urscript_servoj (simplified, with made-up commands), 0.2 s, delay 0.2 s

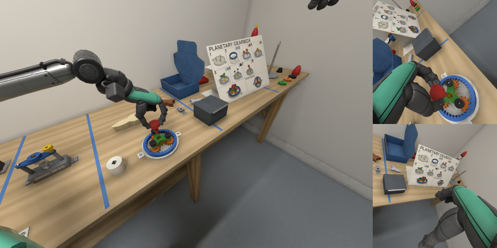R joints 137 41 -72 91 -90 100 -137, 521 -141 387, 0 1 -100, 99 16 1, 96, tips 15 -12 123, 21 106 124, 4 106 125, -13 107 122, -28 104 102. L joints 145 77 -119 123 97 -60 7, 484 226 117, -3 5 -100, -78 62 6, 29, tips 15 -23 124, 24 -66 125, 7 -69 125, -10 -43 56, -22 -42 51. Torso joints 141. Base. Camera 205 24 384, 72 23 -66, 25 -97 -7
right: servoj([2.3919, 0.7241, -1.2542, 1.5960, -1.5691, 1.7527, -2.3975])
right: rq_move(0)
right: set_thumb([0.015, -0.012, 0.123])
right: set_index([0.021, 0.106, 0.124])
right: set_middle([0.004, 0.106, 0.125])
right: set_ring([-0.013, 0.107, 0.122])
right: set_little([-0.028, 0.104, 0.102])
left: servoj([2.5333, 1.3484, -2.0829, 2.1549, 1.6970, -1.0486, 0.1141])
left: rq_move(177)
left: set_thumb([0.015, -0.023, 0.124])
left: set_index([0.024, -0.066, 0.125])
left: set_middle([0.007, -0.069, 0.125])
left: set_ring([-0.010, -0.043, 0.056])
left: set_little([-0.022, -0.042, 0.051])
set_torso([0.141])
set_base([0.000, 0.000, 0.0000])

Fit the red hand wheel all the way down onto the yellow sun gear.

left: servoj([2.5083, 1.3311, -2.0908, 2.1539, 1.6799, -1.0444, 0.1227])
left: rq_move(217)
left: set_thumb([0.017, -0.045, 0.118])
left: set_index([0.022, -0.056, 0.122])
left: set_middle([0.006, -0.058, 0.121])
left: set_ring([-0.011, -0.043, 0.056])
left: set_little([-0.021, -0.041, 0.051])
set_base([0.000, 0.000, 0.0001])
